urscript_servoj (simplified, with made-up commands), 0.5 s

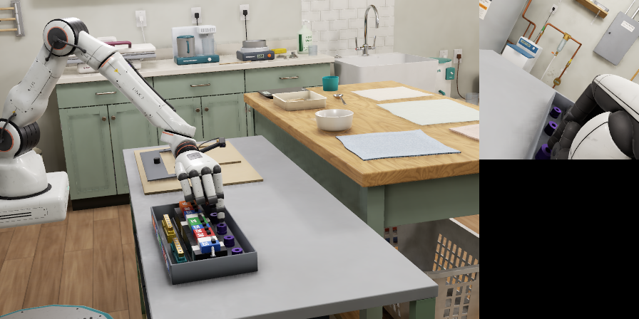R joints 27 31 107 -111 55 123, 586 -468 52, 13 -44 -89, 5 -89 44, 0, tips 30 62 114, 24 68 177, 9 62 105, -14 57 94, -32 55 85. Torso joints 405. Base. Camera 340 -1883 605, 20 94 -27, 97 -23 -5
servoj([0.4749, 0.5361, 1.8602, -1.9407, 0.9577, 2.1423])
rq_move(255)
set_thumb([0.030, 0.062, 0.114])
set_index([0.024, 0.068, 0.177])
set_middle([0.009, 0.062, 0.105])
set_ring([-0.014, 0.057, 0.094])
set_little([-0.032, 0.055, 0.085])
set_torso([0.405])
set_base([0.000, 0.000, 0.0000])

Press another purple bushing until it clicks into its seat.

servoj([0.4769, 0.5494, 1.8593, -1.9469, 0.9532, 2.1547])
set_index([0.024, 0.067, 0.177])
set_middle([0.009, 0.061, 0.106])
set_little([-0.031, 0.056, 0.085])
set_base([0.000, 0.000, 0.0003])
